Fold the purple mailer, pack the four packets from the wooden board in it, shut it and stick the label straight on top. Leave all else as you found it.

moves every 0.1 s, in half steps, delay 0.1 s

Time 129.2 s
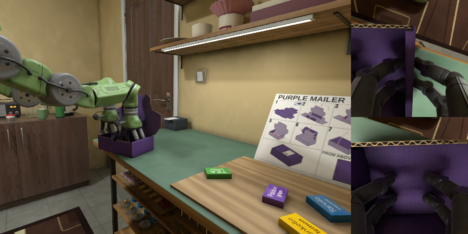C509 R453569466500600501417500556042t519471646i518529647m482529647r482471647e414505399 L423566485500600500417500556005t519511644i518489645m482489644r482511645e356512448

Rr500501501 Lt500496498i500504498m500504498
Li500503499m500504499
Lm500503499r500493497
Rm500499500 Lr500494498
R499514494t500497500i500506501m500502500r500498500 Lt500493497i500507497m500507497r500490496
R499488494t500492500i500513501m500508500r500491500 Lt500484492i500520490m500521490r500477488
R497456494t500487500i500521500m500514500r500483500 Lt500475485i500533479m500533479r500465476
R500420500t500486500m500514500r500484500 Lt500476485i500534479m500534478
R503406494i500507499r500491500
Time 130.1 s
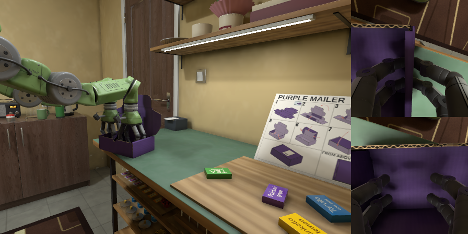C509 R453560465500600500417500556072t519458647i518546647m482541647r482457647e414503398 L423566485500600500417500556003t519509644i518490644m482490644r482509643e356512448

R522416473504500497500t500496500i500500499
R544436452505500495500 L499502496i500533479
R562462437507500495500 L507492493500502500500r500467478
R573478429509500495500 L521480489500504500500
R576488425511500492500 L542484480500508500500
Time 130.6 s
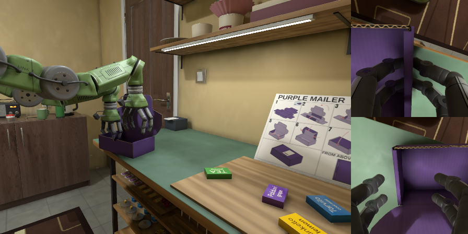C509 R466545453504600507417500556076t519454647i518546646m482545647r482454647e416501389 L425564484500600500418501557003t519508643i518490644m482490644r482509643e357511448

R574490425509500493500 L559494472500512500500
R572492423507502495500 L568498466500516500500
R570496422506506499500 L570498466500516500500
R568502420505510505500 L568500466502516500500
R563504419501512510500 L566500467502516498500
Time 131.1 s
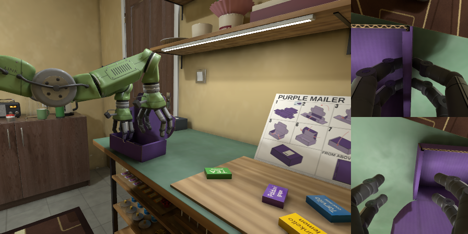C509 R486543432506599515419496559076t519454647i518546646m482545647r482454647e422503379 L443563475499600500427499568003t519508643i518489644m482490644r482509643e372505448

R563506417499514510500 L566500467500514498500
R563508417500514512500 L566502469500514498500
R561508417500514512500 L561506471500514498500
R561506417500514512500 L551510475500512498500
R561506417500514512500 L534514483499508496500
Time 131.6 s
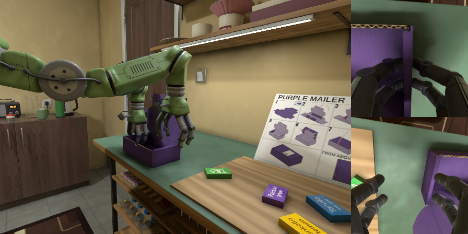C509 R503545409495599515429486569076t519454647i518546646m482545647r482454647e435498372 L461564467499600500436499577003t519508643i518490644m482490644r482509643e387496447

R561506417500514512500 L517518492499504496500
R559506419499514510500 L503514495500502498500
R556504424499514510500
R534504453
R510502484
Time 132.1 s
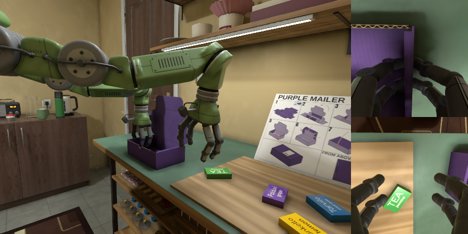C509 R518546389486598517439478576076t519454647i518546646m482545647r482454647e450489365 L464567466500600500438500578003t519508643i518490644m482490644r482509643e389495447

hold
hold
hold
hold
R496500503
R495500505
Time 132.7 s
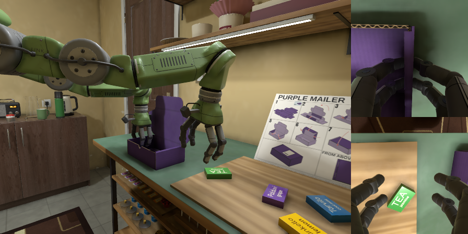C509 R518546389487598516439479576076t519454647i518546646m482545647r482454647e450490365 L464567466500600500438500578003t519508643i518490644m482490644r482509643e389495447

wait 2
R498500500
hold
Lt500488494i500518491m500519491r500482491
L498502500t500499500i500501500m500501500r500499500
L498500500t500501500i500499500m500499500r500501500
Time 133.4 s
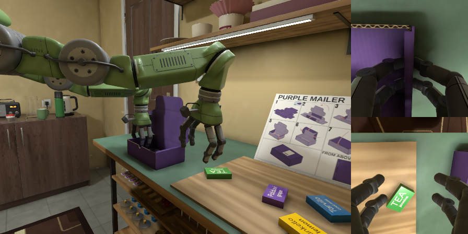C509 R518546390487598516439479576076t519454647i518546646m482545647r482454647e450490366 L464566466500600500438500578004t519509644i518489644m482489644r482510644e389495447

L498498500t500501500i500499500m500499500r500501500
L498498500t500501499i500499499m500499499r500501499
L498494500t500502500i500498500m500498500r500502500
L498492500t500511501i500490501m500490501r500511501
L496492501t500516502i500486502m500485502r500515502
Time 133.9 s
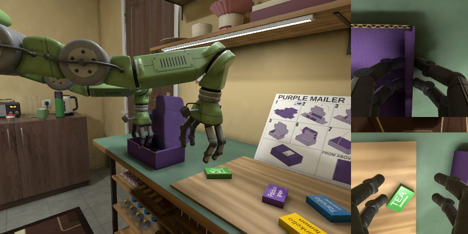C509 R518546390487598516439479576076t519454647i518546646m482545647r482454647e450490366 L464565466500600500438500578015t519515644i518484645m482484644r482515644e389495447

L496492501t500513502r500513502
L498492500t500507501i500493501r500508501
L498492500r500504501
Li500498500
L498498500t500501500
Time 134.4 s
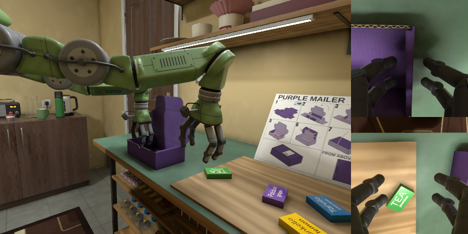C509 R518546390487598516439479576076t519454647i518546646m482545647r482454647e450490366 L464563466500600500438500578040t519528646i518472646m482472646r482528647e389495447

Lr500501500
hold
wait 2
L496500501
L494500501
L494500501
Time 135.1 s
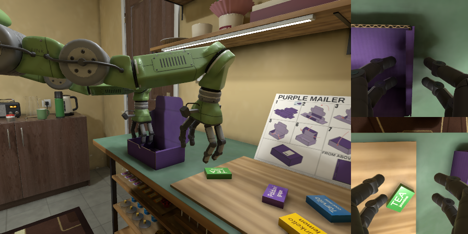C509 R518546390487598516439479576076t519454647i518546646m482545647r482454647e450490366 L464563466500600500438500578041t519529646i518471646m482472646r482529647e388495447

hold
L496500501
hold
L496498501
L498474500
L496446501
L477434505503498495500
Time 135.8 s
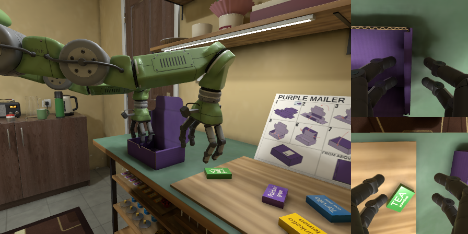C509 R518546390487598516439479576076t519454647i518546646m482545647r482454647e450490366 L463558466500600500438500578041t519529646i518471646m482472646r482529647e388494447

L449438513507498493500
L427450526507500491500
L412466536505500491500
L408484547501500494500
L411498557496500499500
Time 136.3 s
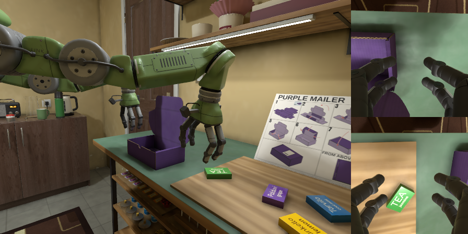C509 R518546390487598516439479576076t519454647i518546646m482545647r482454647e450490366 L447544472509599505437502578041t519529646i518471646m482472646r482529647e368502446

L414504562494500501500
L414506562494500501500
L413506560492500501500
L412504561492500501500e460506518
L412504561494500499500e464506515
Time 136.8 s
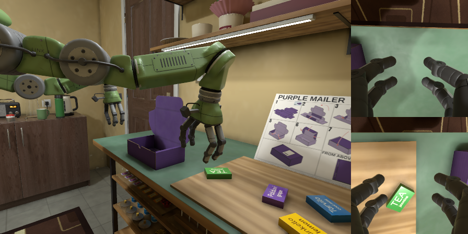C509 R518546390487598516439479576076t519454647i518546646m482545647r482454647e450490366 L424544489510599499437507578041t519529646i518471646m482472646r482529647e353505450

L412506561494500499500e466502515
L413506560494500501500e472498518
L415504560494500501500
L415504560494500501500
L413504558494500501500
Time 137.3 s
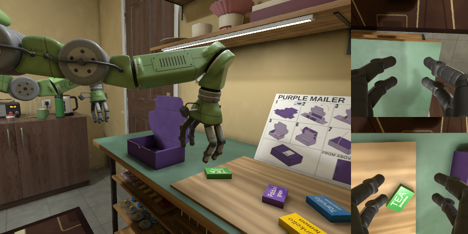C509 R518546390487598516439479576076t519454647i518546646m482545647r482454647e450490366 L401545505512599493438513577041t519529646i518471646m482472646r482529647e344506454

L413504558494500499500
L413504560494500499500
Re502496502 L413504560494500501500e482474533
Re502498502 L415504558494498501500e483470535
L415504558496498499500
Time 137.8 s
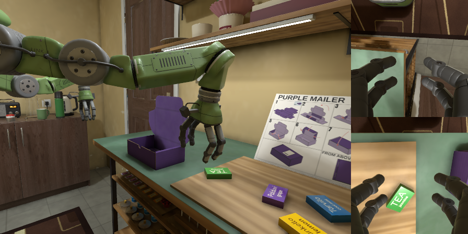C509 R518546390487598516439479576076t519454647i518546646m482545647r482454647e450490366 L377545522513598487438518576041t519529646i518471646m482472646r482529647e338501462

L419506556496500499500
L446504536
hold
hold
L502500498
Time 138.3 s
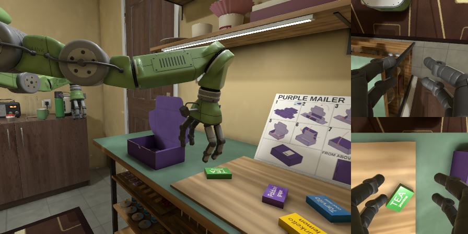C509 R518546390487598516439480576076t519454647i518546646m482545647r482454647e450490366 L364546531514598484438521575041t519529646i518471646m482472646r482529647e335500468

hold
B502495500
B506486500
B510475500
B515465499
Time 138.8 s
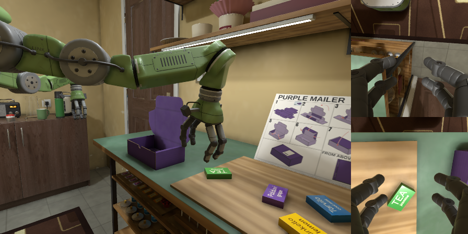C509 R521545389488598516438480576076t519454647i518546646m482545647r482454647e456490363 L366546530514598484438521575041t519529646i518471646m482472646r482529647e341500465

B519457499
B522450499
B523444499
B525441498
B525441498
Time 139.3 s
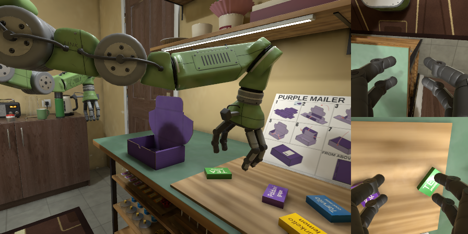C509 R548546374487598516439479577076t519454647i518546646m482545647r482454647e483490348 L394546516513598484438521576041t519529646i518471646m482472646r482529647e369500451

B525442499
B524445499
B522450499
B518457499
B515465499
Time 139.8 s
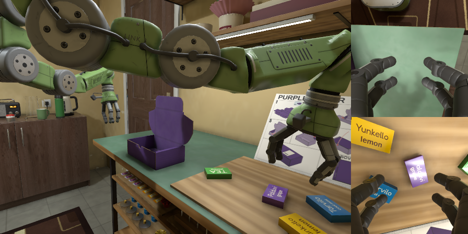C509 R577546358487598516439479577076t519454647i518546646m482545647r482454647e510490333 L424546500513598484438520576041t519529646i518471646m482472646r482529647e396500436

B511474500
B507485500
hold
hold
hold
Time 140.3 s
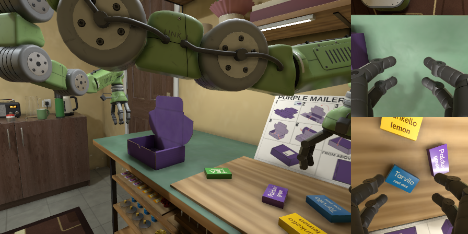C509 R586546352487598516440479577076t519454647i518546646m482545647r482454647e517490329 L433546495513598484438520576041t519529646i518471646m482472646r482529647e404500433

hold
hold
hold
hold
hold
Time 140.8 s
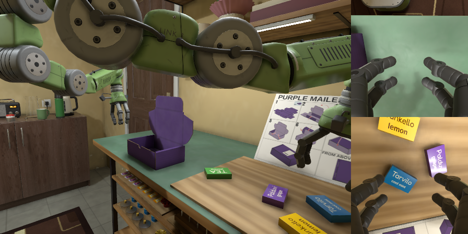C509 R586546353487598516439479577076t519454647i518546646m482545647r482454647e517490329 L433546496513598484438521576041t519529646i518471646m482472646r482529647e404500433

hold
R498498502497486494500t500501500i500499500m500499500
R503500504497470490500t500503500i500496500m500496500r500503500
R505500503497464490500t500509499i500487499m500488499r500512499
R505500503497466490500t500502500i500497500m500497500r500502500
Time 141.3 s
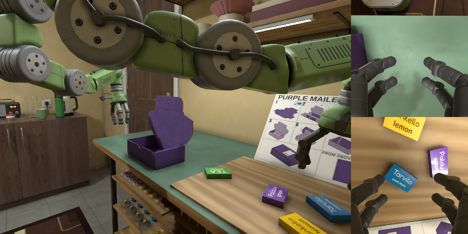C509 R586546353490599513428484568072t519456647i518544646m482543647r482456647e517491331 L433546496513598484438521576041t519529646i518471646m482472646r482529647e404500433

R505500503496466488500t500498500i500503500m500503500r500498500
R503500504496464488500
R503498504496466488500
R503500504494466489500
R503500504494466489500
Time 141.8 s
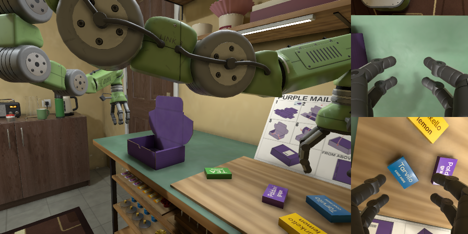C509 R588545354497600507409494541072t519456646i518544646m482543646r482456647e515495333 L433546496513598484438521576041t519529646i518471646m482472646r482529647e404500433

R505500503497466490500
R505500503497466490500
R504500501496466488500
R503500504496466488500
R503500504497468490500
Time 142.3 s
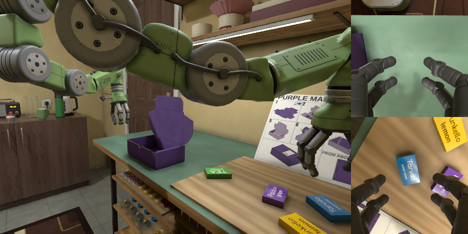C509 R589545355505600503400505509072t519456646i518544646m482543646r482456647e512498334 L433546496513598484438521576041t519529646i518471646m482472646r482529647e404500433

R500498502497480494500
hold
hold
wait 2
R500502498
R499502496
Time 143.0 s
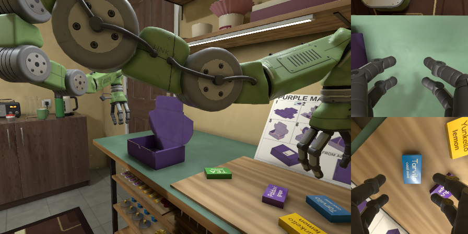C509 R590545356508600502400508496072t519456646i518544646m482543646r482456647e512499334 L433546496513598484438521576041t519529646i518471646m482472646r482529647e404500433

hold
hold
hold
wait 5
R500532498499500504500t500505500i500495500m500495500r500505500
R499564496497498510500
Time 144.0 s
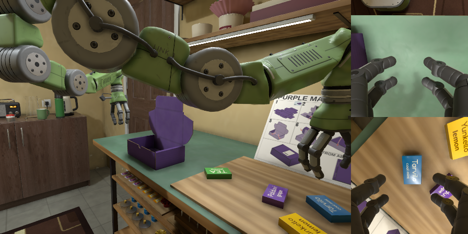C509 R590547355507600502400507497070t519457646i518543646m482543646r482457647e512499334 L433546496513598484438521576041t519529646i518471646m482472646r482529647e404500433

R499572496497498510500t500505500i500495500m500495500r500505500
R500568498499498508500t500505500i500495500m500495500r500505500
R500560498t500505500i500495500m500495500r500505500
R500548498500500500500t500505500i500495500m500495500r500505500
R498534498t500505500i500495500m500495500r500505500
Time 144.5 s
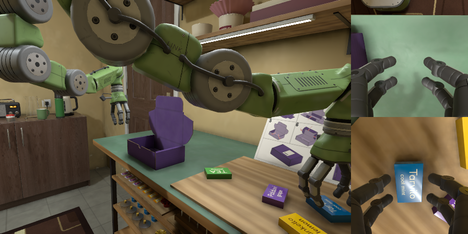C509 R590565355499600500400499495054t519466646i518535646m482535647r482465647e516500335 L433546496513598484438521576041t519529646i518471646m482472646r482529647e404500433

R498524498t500505500i500495500m500495500r500505500
R498514498t500505500i500495500m500495500r500505500
Rt500505500i500495500m500495500r500506500
Rt500501500i500499500m500499500r500501500
Rt500505499i500492499m500492499r500508498
Rt500511497i500484496m500484496r500516495
R500498500t500515496i500479494m500478494r500521494
